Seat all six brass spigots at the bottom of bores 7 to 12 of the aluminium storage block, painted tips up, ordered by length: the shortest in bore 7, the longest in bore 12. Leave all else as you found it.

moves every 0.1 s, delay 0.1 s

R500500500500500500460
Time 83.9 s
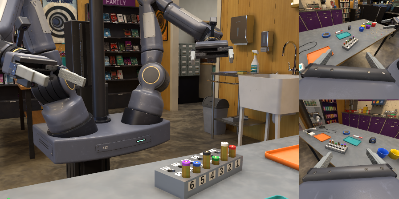C509 R451515408586530458459490409110e394443488 L545507490483537409402505521110e495444570

R505501497502499501460
R514502492505496504460
R527504486508495507500
R538507483511495509500
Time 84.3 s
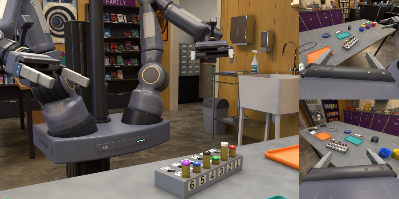C509 R454516406586533461462492408110e394443485 L545507490483537409402505521110e495444570

R546510485512498509460 L500499501
R550513489510501509460
R550515496508504508460
R550517501506507508466
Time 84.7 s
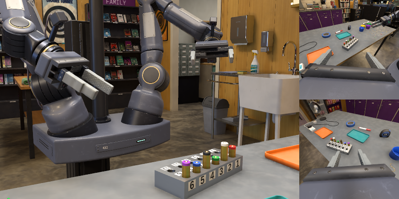C509 R474521400581551471465502406049e393445472 L545507490483537409402505521110e495444570

R547518505504510506500
R546519508502512505500
R545520510501513504500
R543520512500514504500e530508468
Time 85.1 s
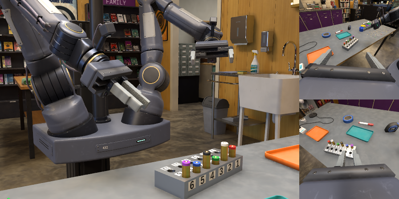C509 R494529402572559463452504412022e398448459 L545507490483537409402505520110e495444570

R540520512499514503500e536511467
R542520514498514502500
R539520513498513501500
R535518511498512500500
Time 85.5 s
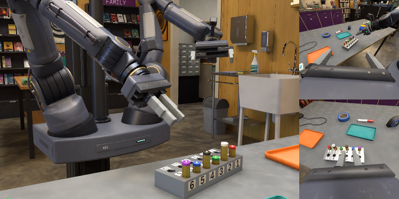C509 R512538407561561450436501423022e413453445 L545507490483537409402505520110e495444570

R528515509498509499500
R520510506498506499500
R511505503
R503501501500501500500
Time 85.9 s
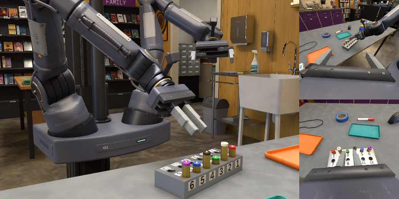C509 R522543409555560442428500431022e429459437 L545507490483537409402505521110e495444570

hold
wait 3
R499499501
R498499501
hold
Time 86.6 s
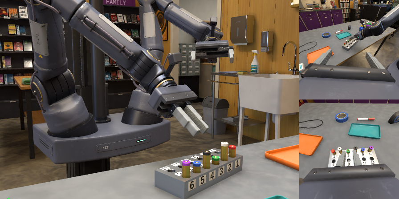C509 R523544410555560441427500432022e431460437 L545507490483537409402505521110e495444570

hold
hold
R502504498
R506510494
R510516491
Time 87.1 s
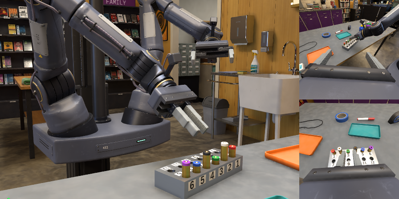C509 R524544409555560441427500432022e431460437 L545507490483537409402505521110e495444570

R513519491
R514520491
R513519491
R509515492
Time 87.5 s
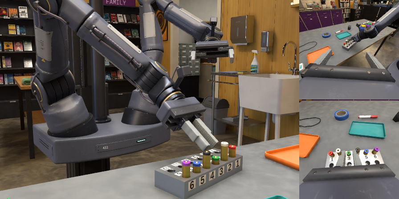C509 R528551406555560441427500432022e438466432 L545507490483537409402505521110e495444570

R505511494
R502505497
hold
hold
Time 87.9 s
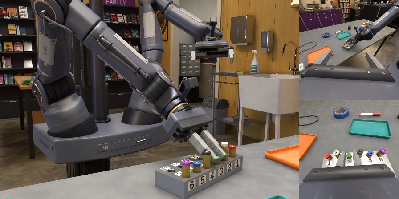C509 R532557403555560441427500432022e441471429 L545507490483537409402505521110e495444570

hold
R499499501499501500478
hold
R500500501500500500500
hold
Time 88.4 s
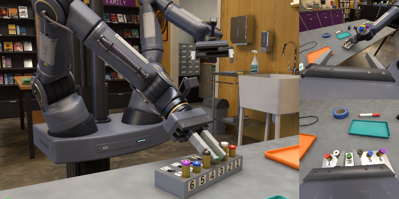C509 R532557403554559440426499432018e442471429 L545507490483537409402505521110e495444570

hold
hold
R499498500
R499496500
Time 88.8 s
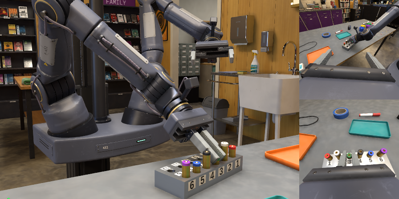C509 R532557403554559441427500432015e442471429 L545507490483537409402505521110e495444570

R499490500
R499482501
R499477501
R499476500
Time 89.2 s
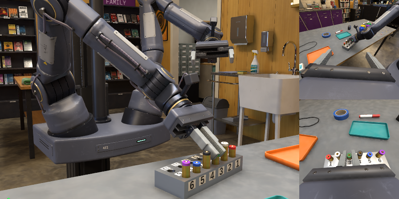C509 R532554403554559441427500432015e440468430 L545507490483537409402505521110e495444570

R499479506
R499484517
R502492528
R507498533
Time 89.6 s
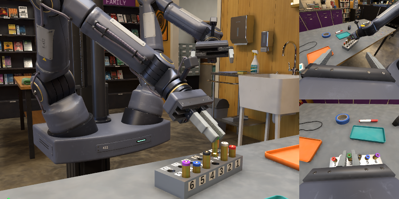C509 R532545405554559441427500432015e438463435 L545507490483537409402505521110e495444570

R511502533
R513505530
R511506521
R505507510
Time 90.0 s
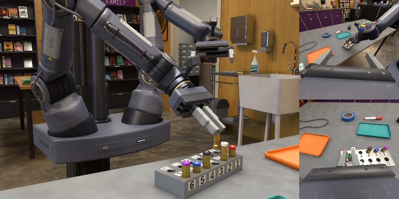C509 R536546419554559441427499432015e444463438 L545507490483537409402505521110e495444570

R500505503
hold
R499500500
hold
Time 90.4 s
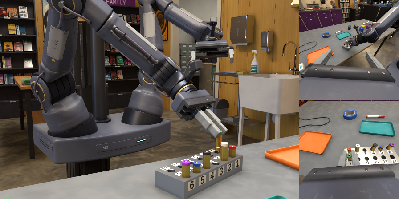C509 R538548421554559441427500432015e447465438 L545507490483537409402505521110e495444570

hold
R499501500
R499505500
R499509500
R499512501
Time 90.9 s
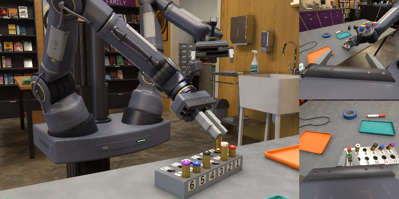C509 R538549421554559441427500432015e448465437 L545507490483537409402505521110e495444570

R499514501
R499513500
R499511500
R499509501
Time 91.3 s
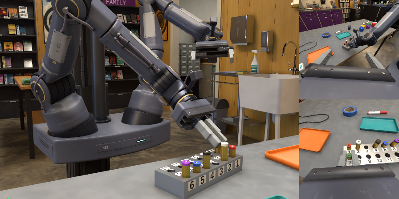C509 R538555421554559441427499432015e451468436 L545507490483537409402505521110e495444570

hold
hold
L499500500
hold
R499501500500500500510
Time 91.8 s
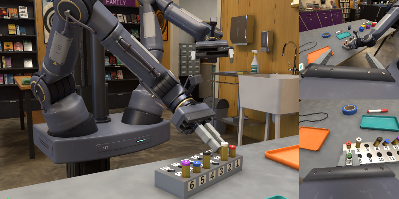C509 R538557421554559441426499432015e452470435 L545507490483537409402505521110e495444570

R499500500500500500507
hold
R499499500
hold
R499497501
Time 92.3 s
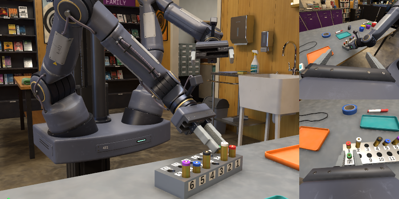C509 R538557421554559441426499432022e452470435 L545507490483537409402505521110e495444570

R499496501
R501492499
R503488495
R499484491
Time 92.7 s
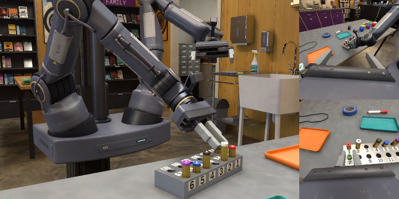C509 R538555421554559441426499432022e451469435 L545507490483537409402505521110e495444570

R492481487
R483483482
R476488478
R470493474
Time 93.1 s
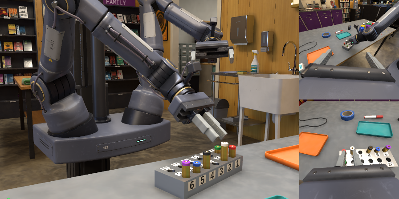C509 R534549414554559441426499432022e445465436 L545507490483537409402505521110e495444570

R468497473
R469502474
R471505474
R477509476501500500500
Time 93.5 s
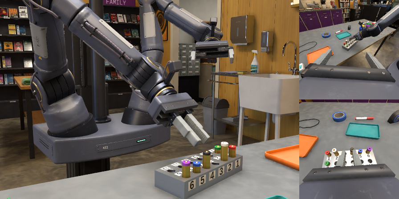C509 R522548403554559441427499432022e432462434 L545507490483537409402505521110e495444570

R484512478
R497515482
R506516486
R509513489
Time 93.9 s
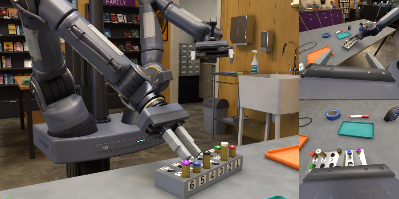C509 R517553395554560441427500432022e428465430 L545507490483537409402505521110e495444570

R507508492
R503503497
hold
hold
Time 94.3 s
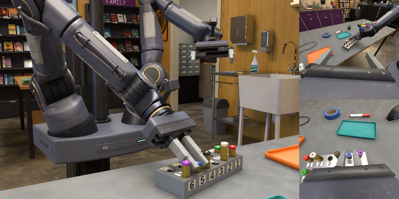C509 R520557391554560441427500432022e431469427 L545507490483537409402505521110e495444570

hold
hold
R499500500500500500478
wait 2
R499499501
hold
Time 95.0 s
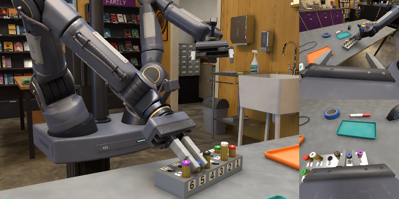C509 R520557391554560441427500432015e431469427 L545507490483537409402505521110e495444570

hold
R500498501
R500495501
R499489500
R499482500
R499478501
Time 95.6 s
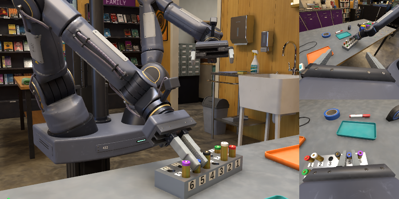C509 R520556391554560441427500432015e430468428 L545507490483537409402505521110e495444570

R499477501
R499480507
R499487517
R502492528
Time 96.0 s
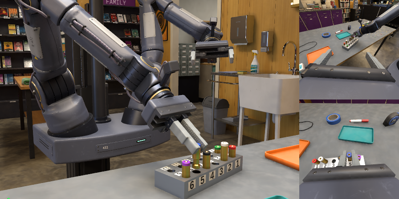C509 R520547392554560441427500432015e428462433 L545507490483537409402505521110e495444570

R507496532
R514499533
R520501533
R522502530
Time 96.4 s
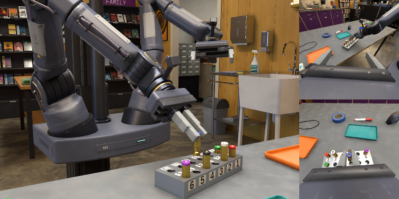C509 R523545404554560441427500432015e431460436 L545507490483537409402505521110e495444570

R520503526
R515505519
R506506509
R501505502
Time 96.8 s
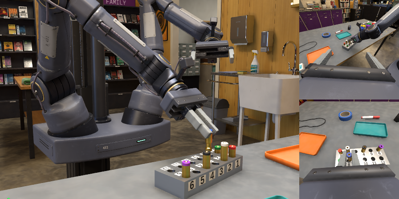C509 R531547415554560441426500432015e440462437 L545507490483537409402505521110e495444570

hold
hold
hold
R499502501
R499506500
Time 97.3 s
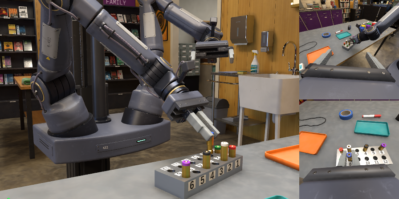C509 R532549415554560441427500432015e441463437 L545507490483537409402505521110e495444570

R499510500
R499512500
R499514501
R499514501
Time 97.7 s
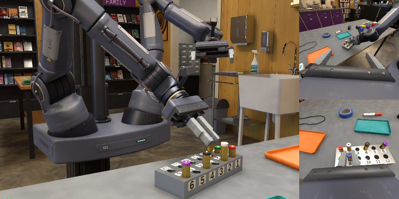C509 R532552415554560441427500432015e443465435 L545507490483537409402505521110e495444570

R498512501
R499508500
R499504500
hold
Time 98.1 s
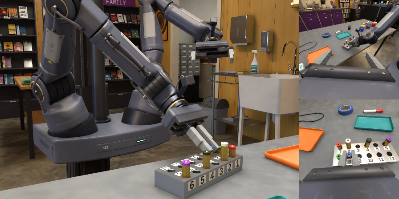C509 R532558415554560441427500432015e446468433 L545507490483537409402505521110e495444570

hold
R499500501500500500510
R499499501500500500507
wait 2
R499498500
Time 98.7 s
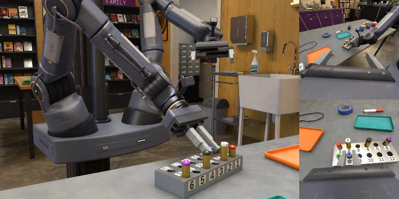C509 R532558415554560441427500432025e446468433 L545507490483537409402505521110e495444570

R499496500
R499492500
R500487500
R502484501
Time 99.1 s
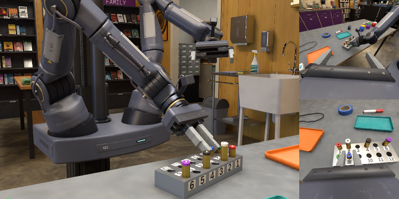C509 R532556415554560441427500432022e445467434 L545507490483537409402505521110e495444570

R504483502
R509486504
R514490507
R517497507
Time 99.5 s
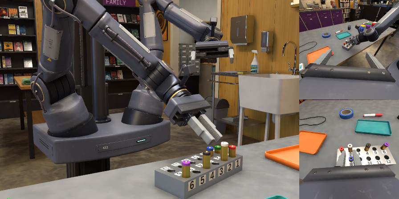C509 R534550416554560441427500432022e444464436 L545507490483537409402505521110e495444570

R517504503
R516511496499500499500
R514516491
R510515491
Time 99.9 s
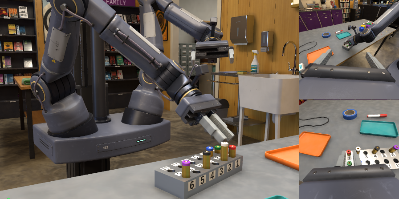C509 R541551417555559441427500432022e450467436 L545507490483537409402505521110e495444570

R505510493500500500500
R502504497
R500501499
hold
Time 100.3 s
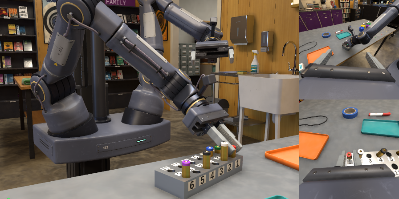C509 R544556414555559441426500432022e454472434 L545507490483537409402505521110e495444571

hold
R499499501500500500478
hold
hold
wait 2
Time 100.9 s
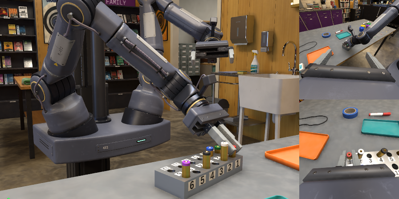C509 R544556414555559441427500432017e454472435 L545507490483537409402505521110e495444570

hold
R499498500
R499496500
R499490500
R499483501
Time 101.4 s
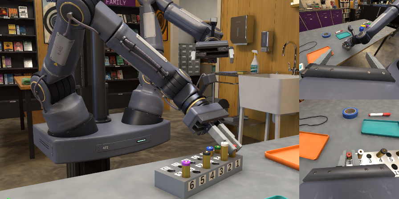C509 R544556414555559441427500432015e454471435 L545507490483537409402505521110e495444570

R499478501
R499477500
R492477501
R480479502
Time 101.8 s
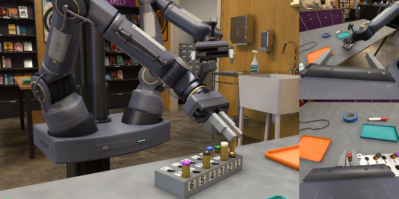C509 R544547414555559441427500432015e450467437 L545507490483537409402505521110e495444570

R470484500
R465489494
R466497490
R471507489
